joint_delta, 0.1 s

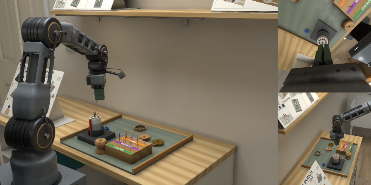R joints -13 14 102 0 64 66, 478 99 1055, 1 0 -100, -79 -61 0, 4. Torso joints 499. Camera -500 -845 1464, 77 58 -28, 59 -80 -3

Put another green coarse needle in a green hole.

R498506504503487510496
